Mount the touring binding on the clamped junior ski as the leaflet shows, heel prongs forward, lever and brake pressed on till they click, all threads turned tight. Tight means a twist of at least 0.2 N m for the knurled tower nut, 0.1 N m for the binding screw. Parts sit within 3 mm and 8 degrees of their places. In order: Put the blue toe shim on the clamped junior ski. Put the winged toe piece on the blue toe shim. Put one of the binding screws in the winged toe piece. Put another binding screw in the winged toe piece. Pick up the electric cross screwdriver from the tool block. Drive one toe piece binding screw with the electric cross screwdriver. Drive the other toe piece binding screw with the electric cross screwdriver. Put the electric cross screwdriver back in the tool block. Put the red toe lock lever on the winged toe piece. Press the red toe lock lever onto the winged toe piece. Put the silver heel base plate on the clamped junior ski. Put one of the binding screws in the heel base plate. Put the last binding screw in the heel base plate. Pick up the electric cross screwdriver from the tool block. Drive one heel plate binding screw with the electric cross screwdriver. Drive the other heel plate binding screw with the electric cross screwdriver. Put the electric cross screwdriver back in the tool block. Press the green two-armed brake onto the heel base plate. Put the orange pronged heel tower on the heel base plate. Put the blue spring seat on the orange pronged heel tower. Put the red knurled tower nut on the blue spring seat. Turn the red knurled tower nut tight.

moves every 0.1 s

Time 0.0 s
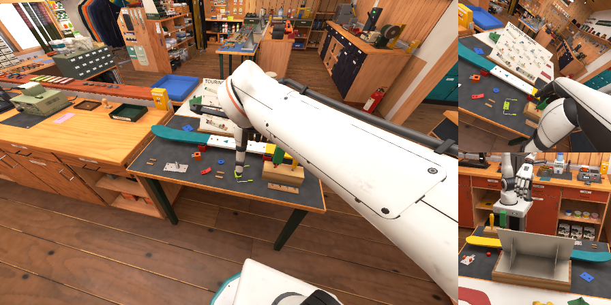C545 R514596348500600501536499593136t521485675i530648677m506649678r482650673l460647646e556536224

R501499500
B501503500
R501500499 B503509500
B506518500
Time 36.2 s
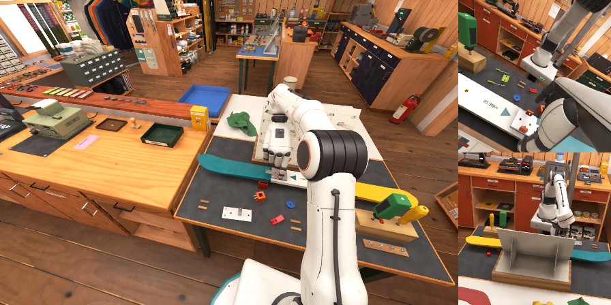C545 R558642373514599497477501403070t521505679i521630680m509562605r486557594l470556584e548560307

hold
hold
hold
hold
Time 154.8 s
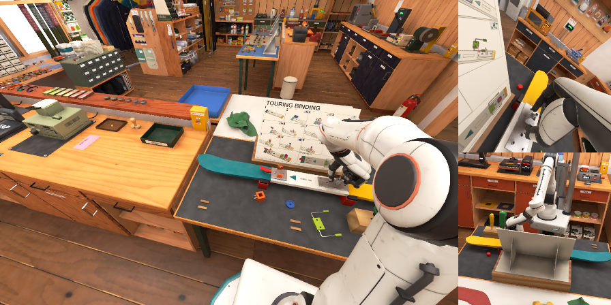C545 R619648358502600500597498477022t521537676i521597678m509562603r486558592l470556583e555538273

R500484499m500500503r500499502l500500502
R500476499
R500473499
R500475499r500500501
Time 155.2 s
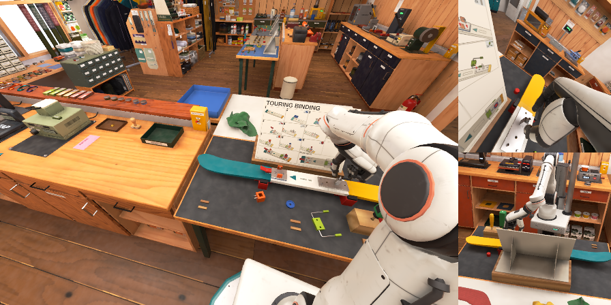C545 R619638358502600500597498477022t521537676i521597678m509562605r486557593l469556584e554537269

R500484499
R500493499
hold
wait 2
R500499499t500495502i499507502
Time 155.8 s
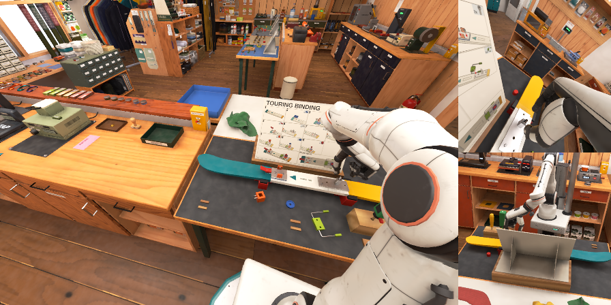C545 R619635358502600500597498477022t521537676i521597678m509562605r486557594l469556584e553537268

Rt500479503i499524503
Rt500461501i500540500
Rt500456497i501541496
Rt500467496i501528495
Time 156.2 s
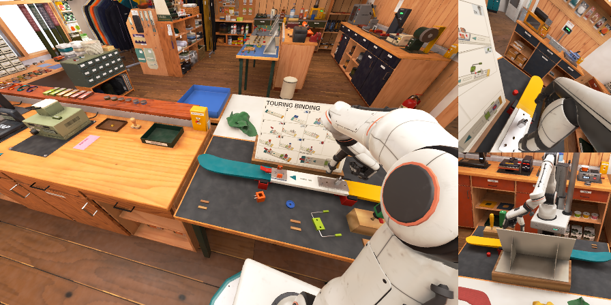C545 R619635358502600500597498477077t521501678i521636679m509562606r486557594l469556584e553537268

hold
hold
hold
hold
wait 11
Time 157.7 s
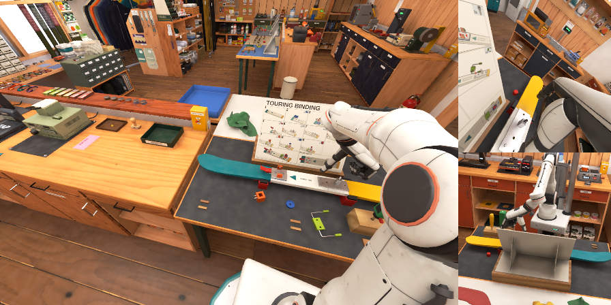C545 R619635358502600500597498477101t521484675i521649676m509562606r486557594l469556584e553537268

R491494490t500509502i500489502
R482490480t500515502i500484502
R478491473499499499500t500516501i500483501
R479497470t500511500i500488500
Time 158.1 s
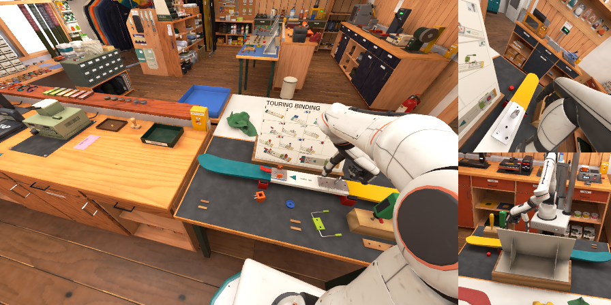C545 R612633349504600499598496478076t521500677i522631678m509562606r486557594l469556584e550535260

R481502467498499500500t500509500i500488500
R483504466t500512500i500487500
R487506464498499500500t500512500i500488500
R491508464t500510500i500488493
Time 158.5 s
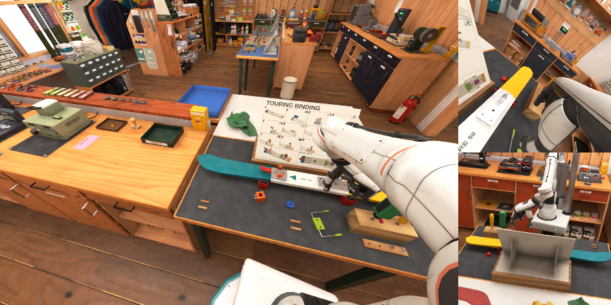C545 R605635334504600498598495480055t521513677i522616678m509562606r486557594l469556584e546533246

R495510464498500500500t500509499i500488485
R500511464498500500500t500509495i502488480
R505511465498499500500t500510488i502490486
R510513465t501510483i502490493
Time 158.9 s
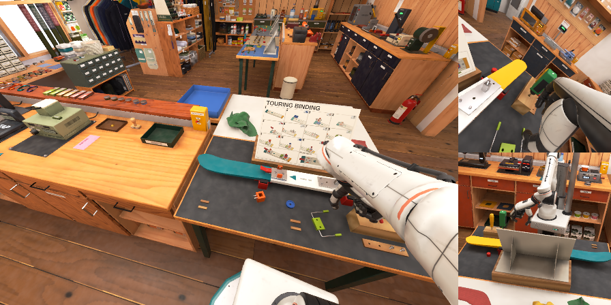C545 R606640319505600497598495481034t522526669i524599657m509562606r486557594l469556584e542534234

R515514469498500499500t500505488i501490499
R519514471498500499500t501505489i500494500
R522513474498499499500t502508494i501495500
R526514476t502511496i501496500
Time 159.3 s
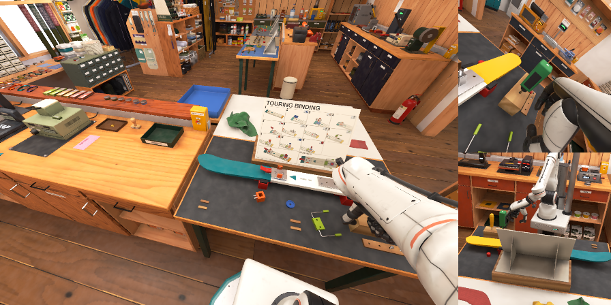C545 R615646306505600495598494482021t523534655i525591657m509562606r486557594l469556584e538534229

R528514480499500498500t502510499
R530514483499500498500
R532513486499499498500t500502500
R534513488498499497500t500501500
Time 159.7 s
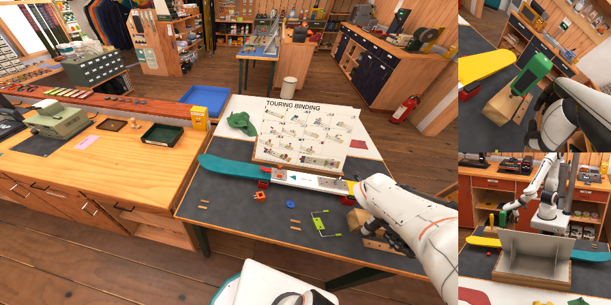C545 R628653299505600493598494484012t525542655i525589657m509562606r486557594l469556584e538534234

R534513491t500502500
R535514493t500501499i500497499l501500500
R535515495499499498500t501505497i501493497m500500496r500500497l501500498
R533516497t500501499i500498499m499500500r500499500l501500500
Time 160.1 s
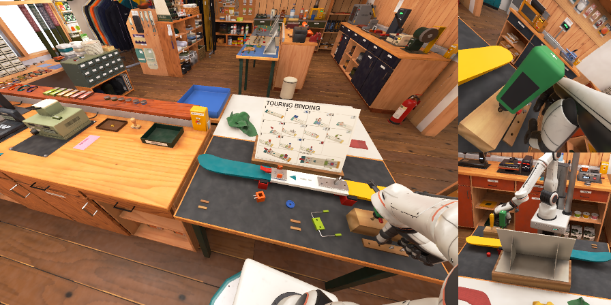C545 R641659296506599492599493485009t525544654i525586656m509562605r486558593l470556584e546533245

R525517500t499501501i499502501m500500501
R516519501r500500502
R508512501
hold
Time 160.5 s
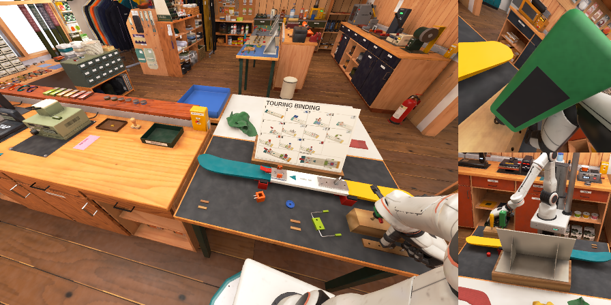C545 R649666296506599492599492485008t524545655i525588657m509562606r486557594l470556584e554534252

hold
hold
hold
hold
hold
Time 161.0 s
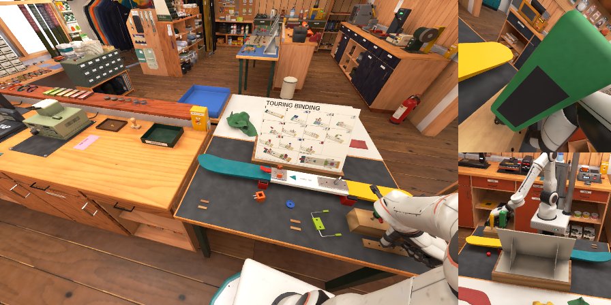C545 R649666296508599492598491485008t524545655i525588657m509562606r486557594l470556584e554534252

R500500501
hold
hold
hold
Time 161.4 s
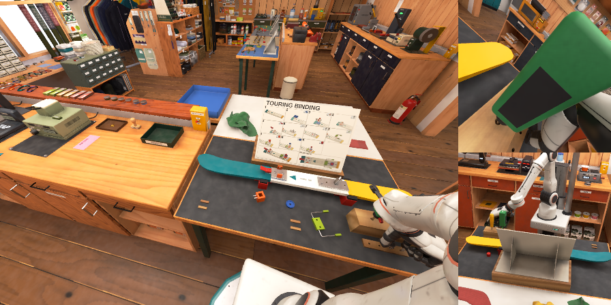C545 R649666296508599492598491485008t524545655i525588657m509562606r486557594l470556584e554534252

R500505500
R500511500
R500512500500501500500
R500509500
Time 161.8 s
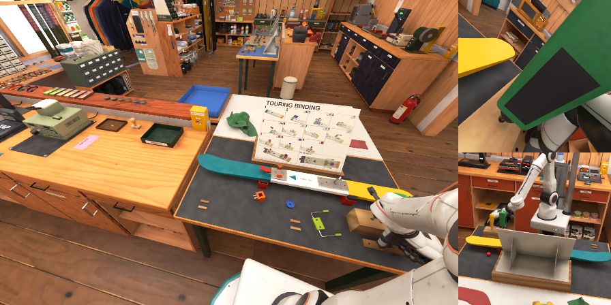C545 R649670296507599491598491484008t524545655i525588657m509562606r486557594l470556584e557534254

R500504500
R499501499
hold
Rt500504500i500497500
